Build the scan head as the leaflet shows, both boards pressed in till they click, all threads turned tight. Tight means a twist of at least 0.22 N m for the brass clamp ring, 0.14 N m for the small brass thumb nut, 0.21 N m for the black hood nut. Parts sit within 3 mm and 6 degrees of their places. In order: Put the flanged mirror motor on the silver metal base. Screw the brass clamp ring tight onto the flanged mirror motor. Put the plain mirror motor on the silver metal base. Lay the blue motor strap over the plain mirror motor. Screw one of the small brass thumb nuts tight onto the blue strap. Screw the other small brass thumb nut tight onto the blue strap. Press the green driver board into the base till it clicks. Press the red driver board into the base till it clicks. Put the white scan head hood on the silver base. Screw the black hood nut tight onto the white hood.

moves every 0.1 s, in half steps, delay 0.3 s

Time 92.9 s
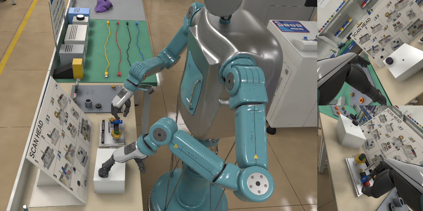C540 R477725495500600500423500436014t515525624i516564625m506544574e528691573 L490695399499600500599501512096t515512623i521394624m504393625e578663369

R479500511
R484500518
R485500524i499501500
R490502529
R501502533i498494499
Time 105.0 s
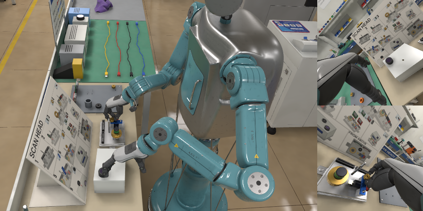C540 R471726494502600501403502525000t517547622i523574625m505539621e533695547 L490694399499600500599501512096t515512623i521394624m504393625e578663370

Rt503509495i500498500m499498499
Rt502498499i500501500m498502501
Rt503497499m498503502
Rt503498499i500503500m498505502
R495502497t503499499i500503500
Rt503496499i500505500m499507501
Rt501484501i500509500m500518503
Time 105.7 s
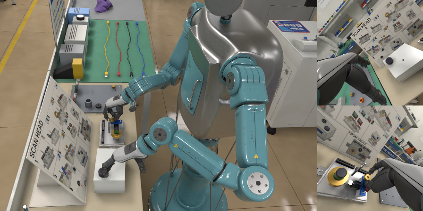C540 R470726494502600501403502525000t517543622i523575625m505539620e533695546 L490694399499600500599501512096t515512623i521394624m504393625e578663369

Rt500481502i500507500m500524504
Rt498482502i501502500m501520503
Rt497487502i501498500
Rt496491502i500497500m502504500
R500502500500496500500i500496500
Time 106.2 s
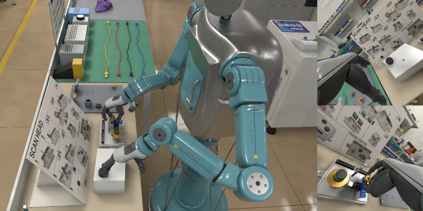C540 R470726493502600501403501525031t518527622i523585625m504562625e532695546 L490694399499600500599501512096t515512623i521394624m504393625e578663369

R495500497498470503500t496497501i500496500
R487496494498442503500t496499501i500495500e473492563
R488496497499426502500t496502501i500495500m501500500e459484578
R492498502500422500500t496503501i500496500e460480581
R499500502500422500500t498505500i500496500
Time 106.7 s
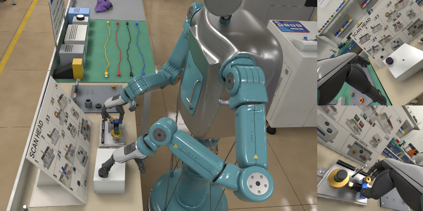C540 R469725492500600500401500511041t516518625i524579625m506568625e530695552 L490695399499600500599501512096t515512623i521394624m504393625e578663369

R500498500500424500500t502505499i500496500
R500498500498448499500t503504499i500495500
R500500500498478499500i500495500
hold
R500500500
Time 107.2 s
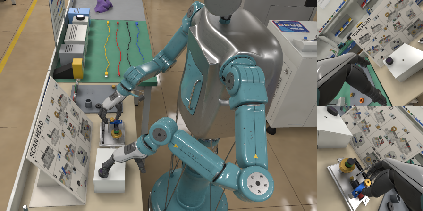C540 R467725492500600501415500447031t513524625i524572625m507568625e521689569 L490694399499600500599501512096t515512623i521394624m504393625e578663369

hold
hold
Rt500502500m500498500
R501502498499498502500t500505500i500496500m500495500
Rt500505500
R500502500500500500500t500505500i500496500m500495500
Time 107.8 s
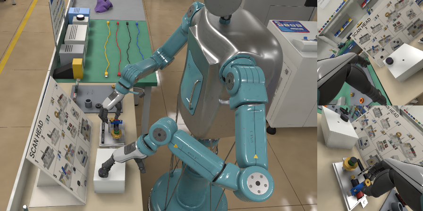C540 R467725492500600500418500443028t515525625i524568625m507568625e521689570 L490694399499600500599501512096t515512623i521394624m504393625e578663369

R500500500t500500499i500496500m500495500
Rt500499499i500496500m500495500
Rt500499500i500496500m500495500
Ri500496500m500500499
Ri500496500m500501499
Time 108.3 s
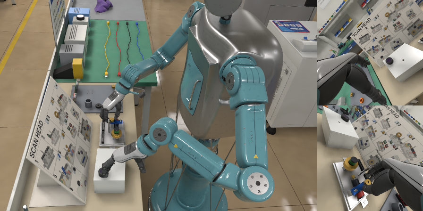C540 R467725492500600500418500443017t515529624i524563625m507561625e521689570 L490694399499600500599501512096t515512623i521394624m504393625e578663369

Ri500496500
Rt500508498i499498499m500496499
Rt501518495i498493497m499491497
Rt502522493i498491496m499489496
R500500500500504500500t503523492i498489496m499489495
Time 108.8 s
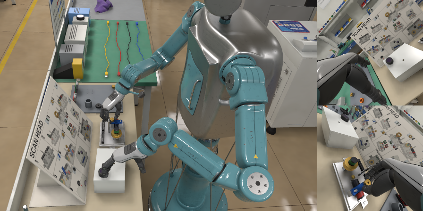C540 R467725492500600500418500443015t515529624i524558626m507560625e521689570 L490695399499600500599501512096t515512623i521394624m504393625e578663369

R499500502500524500500
R499498502500544500500
R499500502500554500500
R499500502502558501500m499489495
R499500502502558501500
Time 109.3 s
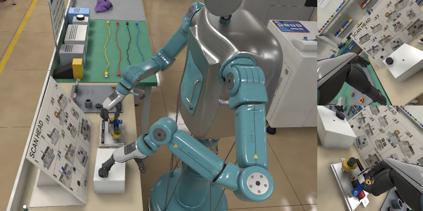C540 R467725492500600500410500457011t515532624i524558625m506559625e524691566 L490695399499600500599501512096t515512623i521394624m504393625e578663369

R499500502500556500500e514508446
R499500502500556500500t504524491m500488494
R499498502502554501500t506527489i497488495m500486493
R501498503502534501500t507530487i497486494m500485492
Rt508531486i497485493m499484492
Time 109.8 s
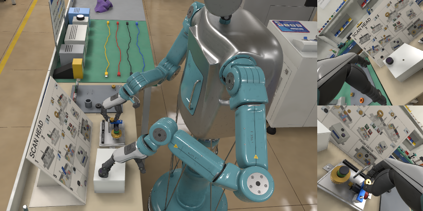C540 R467725492500600500400500507011t513532624i524557625m506559625e529694552 L490694399499600500599501512096t515512623i521394624m504393625e578663369

R500500500500502500500
hold
R500498500
R500498500500502500500
R500500500500522500500
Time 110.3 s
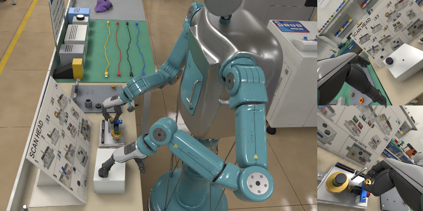C540 R467725492499600500403499523009t512533623i525557625m505557624e530695547 L490694399499600500599501512096t515512623i521394624m504393625e578663370

R500500500500540500500
R500498500500532500500
Rt510530487i496484493
hold
hold
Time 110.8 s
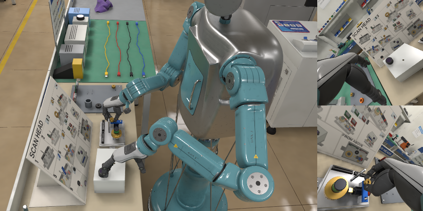C540 R467725492499600500409499541009t511534623i525557625m504557624e531694541 L490695399499600500599501512096t515512623i521394624m504393625e578663370

R500500500501524498500e479490488
R500500500501544498500t511530486e468484476
R500498500500534500500
hold
Rt512529486i495483492
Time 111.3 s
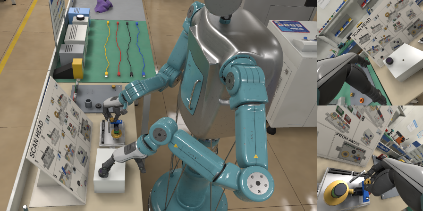C540 R468725492500600501417500555008t511534623i525557625m504557624e528693538 L490694399499600500599501512096t515512623i521394624m504393625e578663370

R497498501500502500500
hold
hold
Rt510523491i495487494m501490494
Rt504508498i498496498m500496498
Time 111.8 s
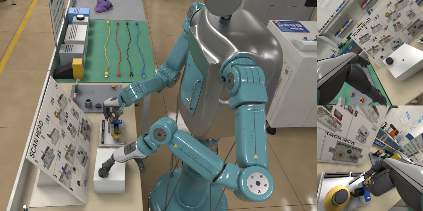C540 R468725492500600500420499560008t511534623i526557625m504556624e527692537 L490694399499600500599501512096t515512623i521394624m504393625e578663369

Rt500499500i500501500m499500500
Rm499501500
Rt501499499i501501500m500502500
R501500498t501499500i500502500m500503500
Rt502496500i500507500m500507500
Rt503493501i499508501m501510501
Rt503496501i498507501m502508501
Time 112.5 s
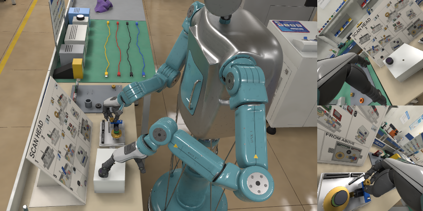C540 R467725493500600500420499560014t511530623i526559625m504559624e527692537 L490694399499600500599501512096t515512623i521394624m504393625e578663369

Rm502504501
Rm501501500
Rt501500500
R500500500500494500500e493498512
R497500501500464500500e476500551
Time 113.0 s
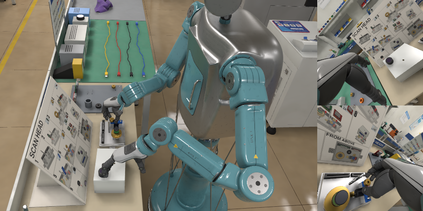C540 R467725492500600500420499560028t514525624i524568626m506569625e527692537 L490695399499600500599501512096t515512623i521394624m504393625e578663369

R497500501500434500500
R499500502500418500500e481498594
R503500499499414497500
R501500498499414497500e487490583
R500500500498416499500
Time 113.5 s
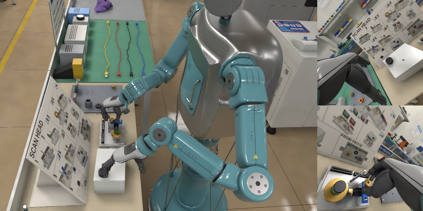C540 R467725492499600501403499524028t515525624i524568626m506568625e523692551 L490694399499600500599501512096t515512623i521394624m504393625e578663369

R500500500499416502500
R500500500499420502500
R499500502498450499500
R497498501498482499500
hold
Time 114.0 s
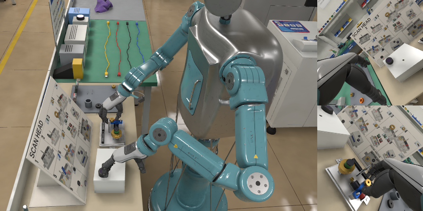C540 R468725492499600501414499450028t515525624i524568626m506569625e518687571 L490694399499600500599501512096t515512623i521394624m504393625e578663369

hold
hold
R497500501501500498500t500504500i500494500m500495500
hold
Rt500504500i500493499m500495500
Rt500504500i500493499m500495500
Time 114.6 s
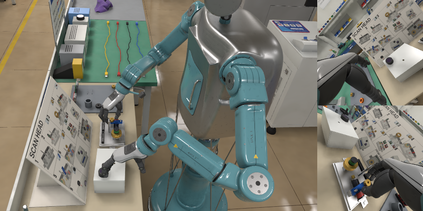C540 R467725492500600500418500443026t515526624i524567626m506567625e517685573 L490694399499600500599501512096t515512623i521394624m504393625e578663369

Rt500501500m500495500
Rt500499500i499496500m500495500
Ri499501500m500495500
Rt500499500m500498500
Rt501514497i499494498m500495497
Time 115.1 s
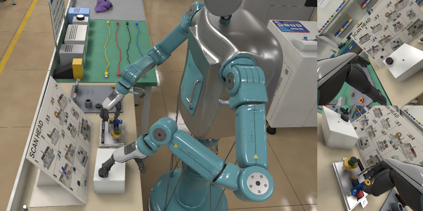C540 R467725492500600500418500443015t515529624i524559625m506559625e516685573 L490695399499600500599501512096t515512623i521394624m504393625e578663369

Rt502524492i498488496m500491494
Rt501517495i499491497m500493496
R500500500500504500500t501518494i498491497m499492496
R500500500498522499500t502521493i498489496m499490496
R500500500500540500500t502523492i497488496m499490495
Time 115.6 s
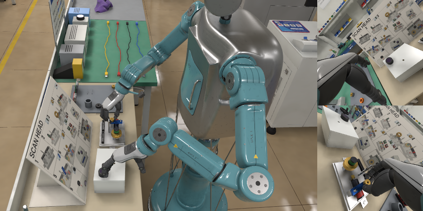C540 R467725492500600500418500443012t515531624i524558625m506558625e516685573 L490695399499600500599501512096t515512623i521394624m504393625e578663369

R500500500500548500500m500490495
R500500500500550500500t504524491i497488495m500490495e516518458
R499500502500550500500t506523491i498489495
R501500503502548501500t508526490i498488495m499488494
R501500503502530501500t510529488i497487494m499486493
